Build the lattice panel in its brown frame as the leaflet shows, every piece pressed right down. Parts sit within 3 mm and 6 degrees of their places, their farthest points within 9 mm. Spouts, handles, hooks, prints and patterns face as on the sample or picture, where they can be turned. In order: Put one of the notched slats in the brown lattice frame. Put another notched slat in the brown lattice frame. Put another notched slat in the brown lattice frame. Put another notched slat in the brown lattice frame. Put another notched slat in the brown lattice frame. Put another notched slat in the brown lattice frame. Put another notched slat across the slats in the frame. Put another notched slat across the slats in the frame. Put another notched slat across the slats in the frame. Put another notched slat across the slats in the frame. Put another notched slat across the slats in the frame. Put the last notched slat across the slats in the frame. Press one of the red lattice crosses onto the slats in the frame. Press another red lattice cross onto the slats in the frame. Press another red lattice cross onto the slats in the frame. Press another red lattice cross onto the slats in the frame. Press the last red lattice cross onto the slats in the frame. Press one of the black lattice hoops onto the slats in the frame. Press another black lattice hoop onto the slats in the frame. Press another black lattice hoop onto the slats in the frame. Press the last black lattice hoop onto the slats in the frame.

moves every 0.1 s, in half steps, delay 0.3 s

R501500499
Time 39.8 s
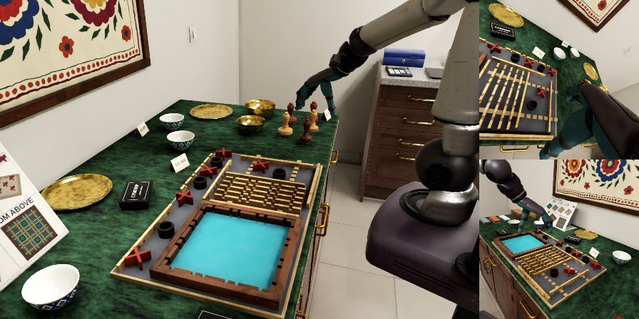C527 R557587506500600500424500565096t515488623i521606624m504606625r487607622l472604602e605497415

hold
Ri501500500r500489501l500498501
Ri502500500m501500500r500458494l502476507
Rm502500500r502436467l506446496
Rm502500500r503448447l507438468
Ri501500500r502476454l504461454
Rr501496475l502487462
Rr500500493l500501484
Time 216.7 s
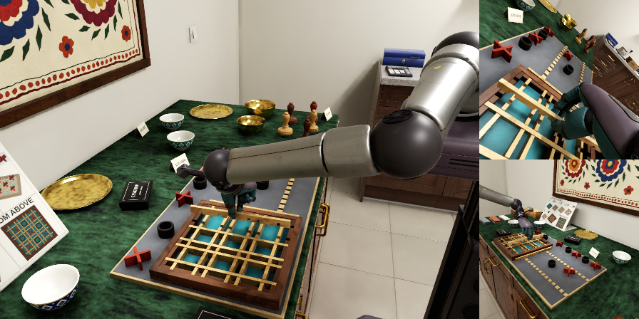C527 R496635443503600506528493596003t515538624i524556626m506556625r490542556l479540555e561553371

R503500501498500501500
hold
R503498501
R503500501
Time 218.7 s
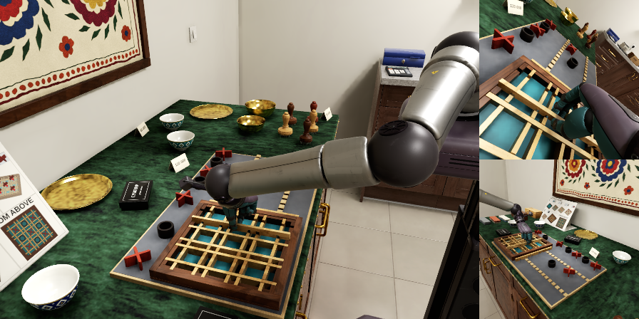C527 R497642442501600506529494595003t515538624i524556626m506556625r490542556l479540555e561557372

R504502500t501508497i499495498m500496498l500499501
R504498500t500501500i500499500m500499500l500500501
R504496500t500498500i500502500m500502500l500501500
R502490499t500496500i500504500m500504500l500501500
R503474497i500504500m500504500
R504460494499500503500m500503500
R509468484494502502500i500502500m500502500r500498503l501500501
R512488476488504502500r500498506l501499503
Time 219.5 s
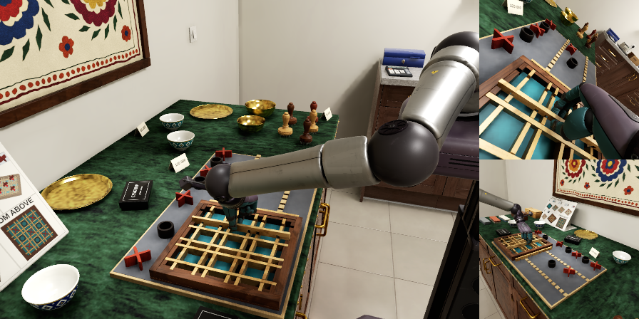C527 R497642442502600505530494595009t515535624i524559626m506558625r490542556l478540555e561556371

R511512479r500500505e501496497
R508526488r500500503e501514502
R505532496r500500502l500500502
R504536499t500499500r500500502l500500501
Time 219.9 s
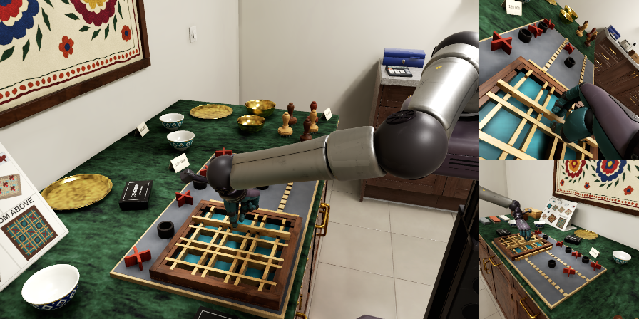C527 R498638439500600502531498595013t515533624i524561626m506561625r490540560l479539557e562552370

R502538499r500500502
R503536501r500500502
R502532499r500500502
hold
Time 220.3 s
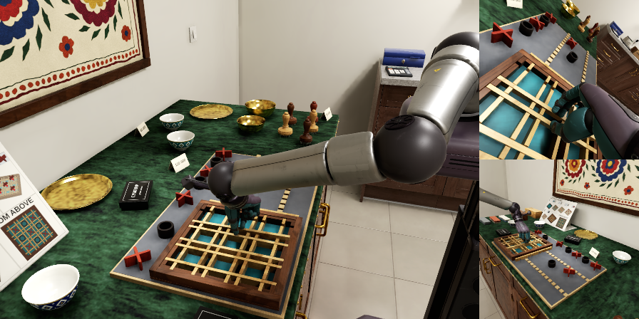C527 R498642438500600500531499595012t515533624i524561626m506561625r490541563l478539559e562554370

Ri501503501r500500501
R500528496496500500500i501504501m501503501
Rm501503502
Ri501504502m501504502
Rt500500501i501504503
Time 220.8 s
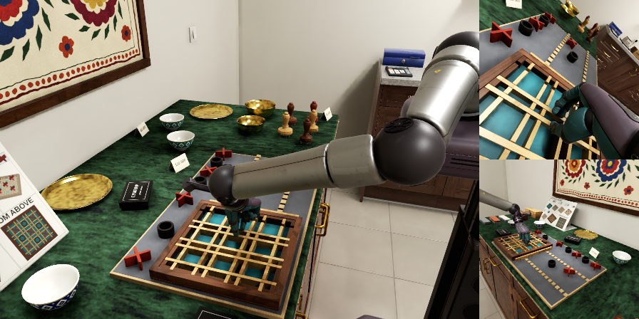C527 R498643439500600502532498595012t515532624i523559624m506559624r490541565l478539559e562556371

Ri501505503m500504503
R500518496
R500502496i501506502m500504502
R501496497i502506502m500504502
R502496499i501506502
Ri501504501
hold
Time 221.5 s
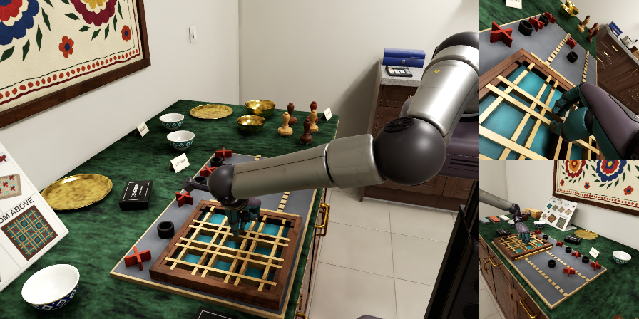C527 R498643438500600501532499595013t515533625i523560625m507561625r490541565l478539559e562555370

R503498503i500501500m500499500
hold
Ri500498499
Ri499497499m500498499
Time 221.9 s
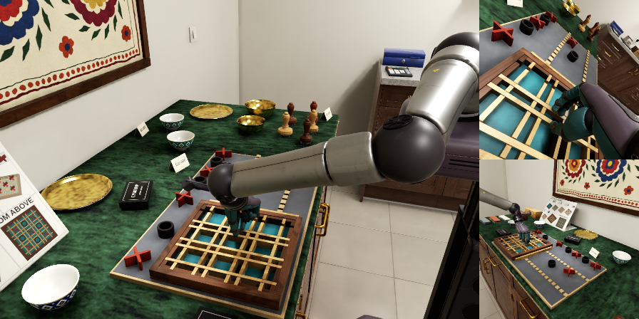C527 R498643438500600500531500595016t515532625i524564627m506564627r490541565l478539559e562554370

Ri499497499
hold
R503498503
hold
Ri500499500
hold
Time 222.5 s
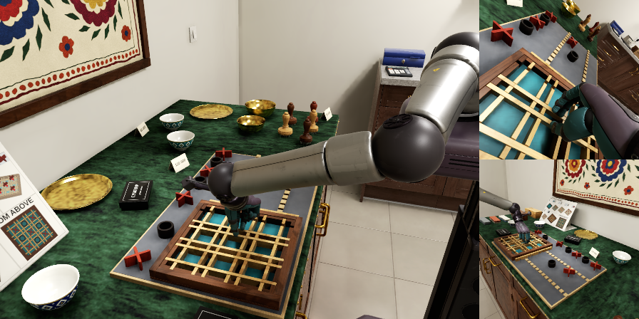C527 R498643438500600500531500595014t515532625i523562626m506561626r490541565l478539559e562554370

hold
R501490497t500505499i500498499m500498499
R499482492t501515495i499493497m500493497r500500499l500500499
R494478477t501507498i500497499m500497499r500499500l501500500
R488484462t502514495i499493498m499494497r500500498l501501498e510500492
R486496456t502518492i499491497m499491496r500500497l501500497
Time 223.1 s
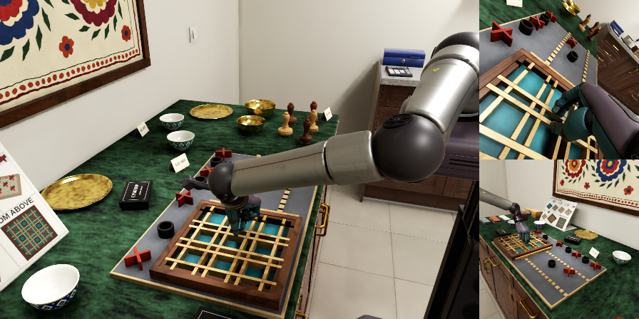C527 R498642438500600500531500595012t515533625i523560626m506561625r490541565l478539559e562553370

R490508461t503521490i498489496m499490495
R495524474t499490504i501502502m501503503r500500503l500500502
R499534485t499492503i500502501m501504503r500500503l500500502
R497530486t499490504i501502501r500500502
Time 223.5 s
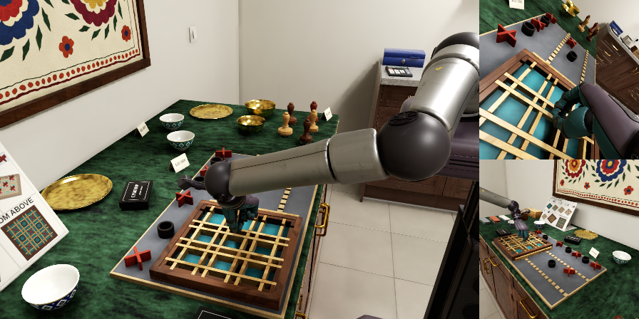C527 R496640433500600500531500595000t516546621i523555624m506554622r490541564l479539558e563553369

R495518481m500502501r500500501l500500501
R492506473
R493500470
R494498477t500495501
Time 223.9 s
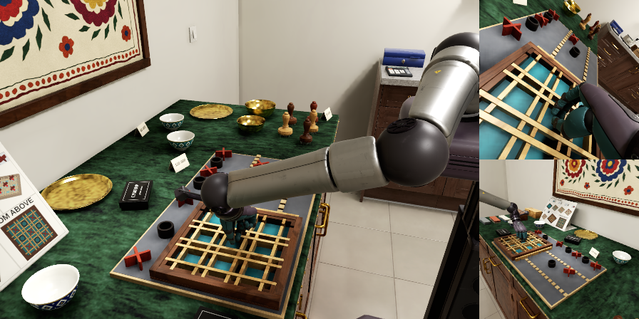C527 R495644429500600500532500595000t515541623i523556625m506556625r490540565l479539559e563555370

R497496486t500492501
R500480496t500491502
R503466501t500491502
R503466503t499492502e505484492
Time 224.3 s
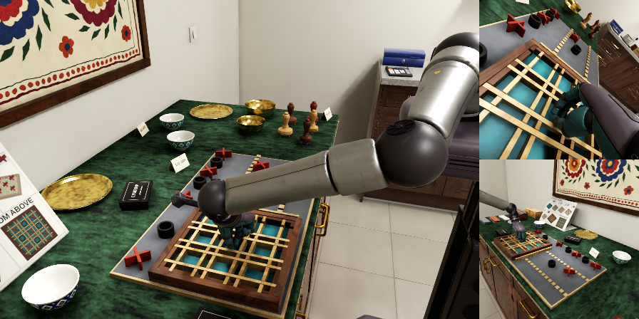C527 R494645425500600500532500595000t515543623i524557625m506557625r490540566l479539559e563556370

Rt499496501e503496497
Rt500502500
Rt500504499
hold
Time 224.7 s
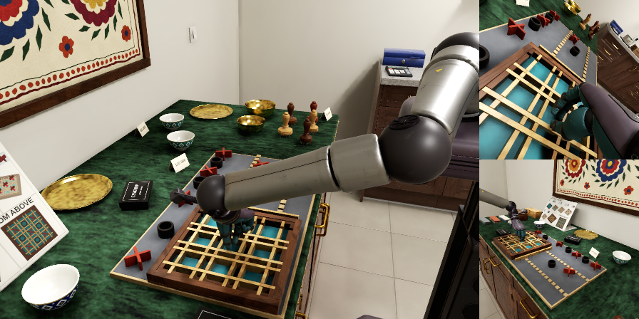C527 R494641425500600500531500595008t515534625i524557625m506557625r490540566l479539559e563553369

hold
R505484513t500496500i500504500m500504500
R510472528t500496500
R520468554
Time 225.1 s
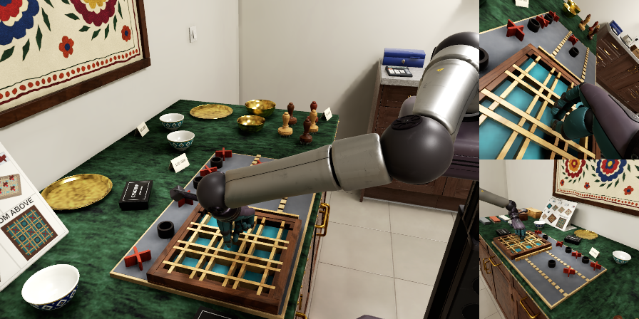C527 R494641425500600500531500595006t515536624i524557625m506557625r490540566l479539559e564553368

R529474579e492488503
R538484601e486494509
R542490614e481494513
R544496620e473496521
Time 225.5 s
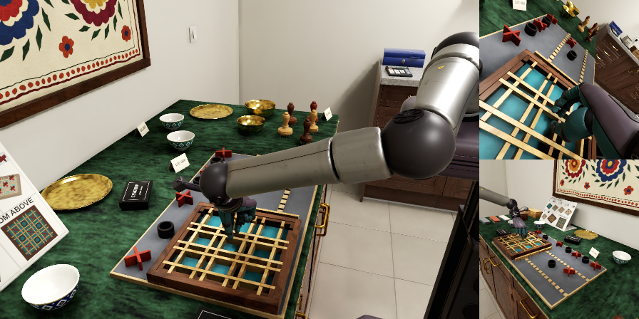C527 R496637430500600500531500595013t515533624i524561625m506561625r490540566l479539559e563551368

R544498620e465496528
R542502613e464498530
R540506602e465502532
R534512586e471510530
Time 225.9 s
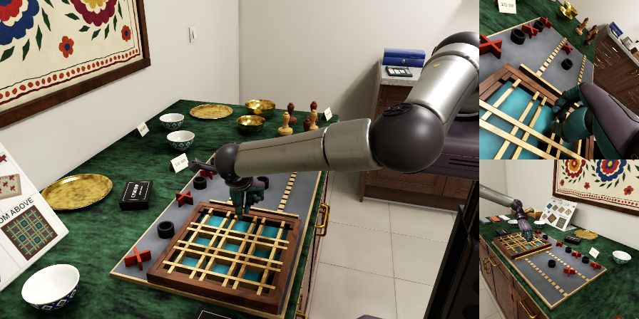C527 R501636446500600500531500595013t515533624i524561625m506561625r490540566l479539559e560550370

R527518567
R519524544
R512524526500502500500
R507516512
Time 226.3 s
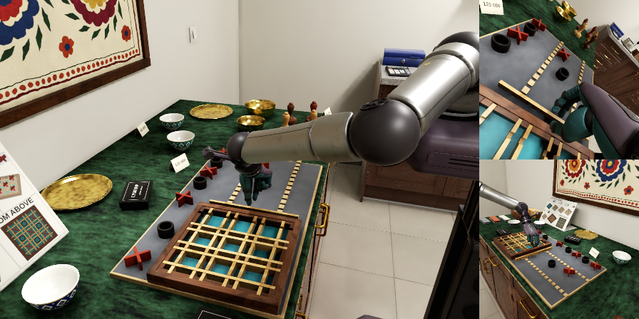C527 R507637464500600500531500595013t515533624i524561625m506561625r490540566l479539559e554549375

hold
hold
hold
R502516499
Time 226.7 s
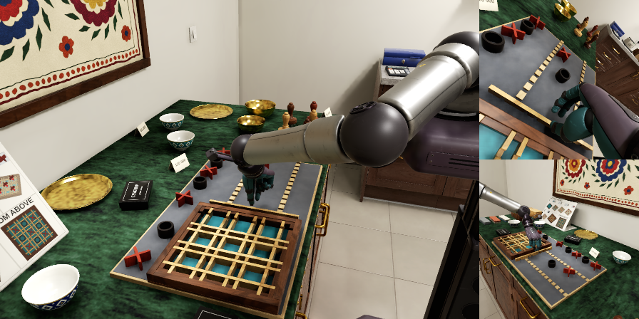C527 R510641470500600500532500595013t515533624i524561625m506561625r490540566l479539559e552552379

R501532497
R501540497
R502534499501498502500
R503520501
R503510501
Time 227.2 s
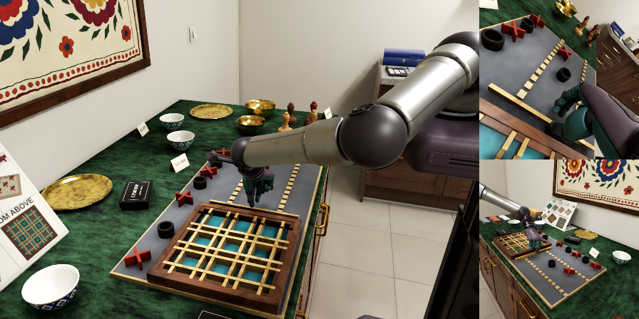C527 R510643470500600500532500595013t515533624i524561625m506561625r490540566l479539559e552553379

hold
hold
hold
Rt500505500i500495500m500495500
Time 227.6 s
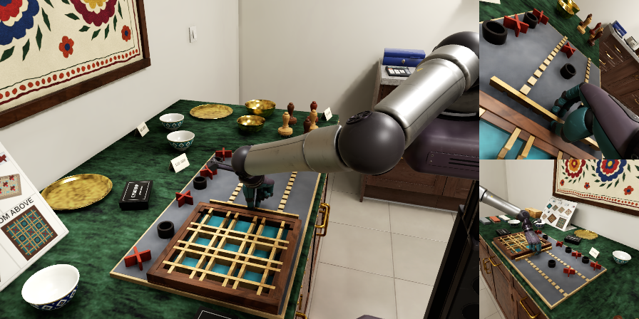C527 R510648470500600500531500595013t515533624i524561625m506561625r490540566l479539559e552556380

hold
Ri500495500m500495500
Rt500501500i499495500m500495500
Rt500504499i499498499m500498499
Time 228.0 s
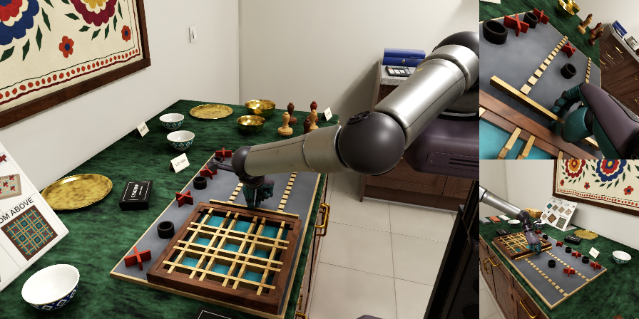C527 R509648470500600500531500595012t515533624i524560625m506560625r490540566l479539559e552556380

Rt501511496i499496498m500496497r500500498l500500498
Rt502518493i499495497m499495496r500500497
Rt502518493i498493497m499493496l501500497
R503496501t502516494r500500497
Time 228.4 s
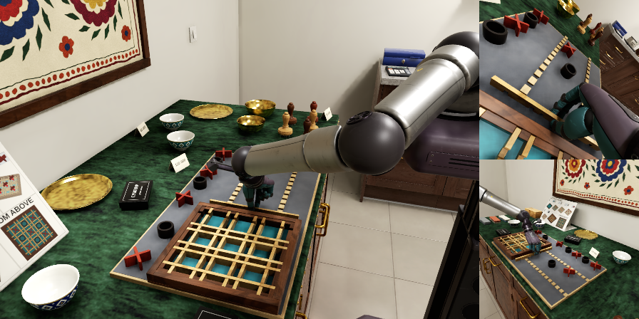C527 R509648470500600500531500595005t515535625i524556626m506555626r490540566l479539559e552556380

R503486501i498492497r500500497l501501497
R502470499e504488492
R500448500r500500497l500500498e504474488
R499430498t501515495l500500498e503462486
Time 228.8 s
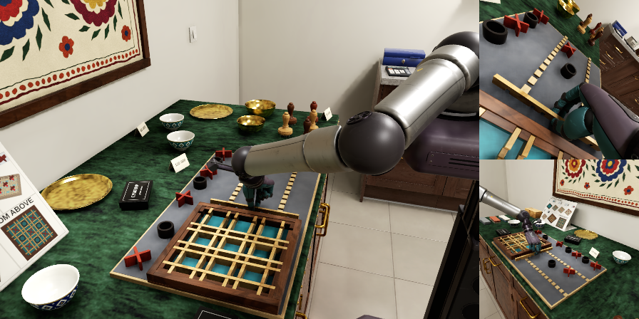C527 R510648470500600500531500595003t515538624i524556625m506556625r490540563l479539557e552556380

R496422482r500501497l500500498e509456479
R487426460499500498500e516458475
R478450434e529478468
R472478419499500496500r499501498l500501499
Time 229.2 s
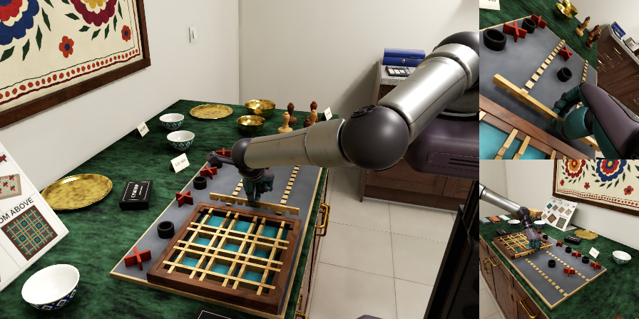C527 R509641469500600500531500595003t515538624i523556625m506556625r491540559l479540554e552552378

R472510425
R480530441499500496500
R489538466
R496534482r500502499l500501499
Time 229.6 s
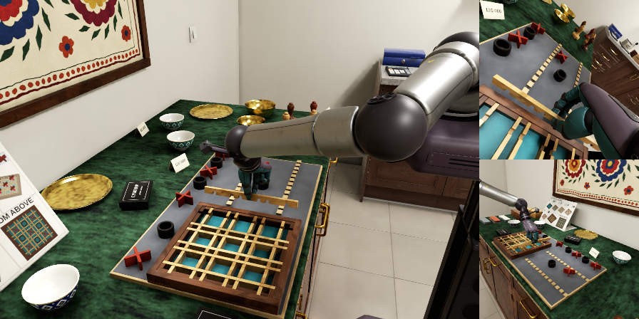C527 R506631460501600500531500595003t515538624i523556625m506556625r490541557l479540552e556547373

R500522496
hold
hold
hold
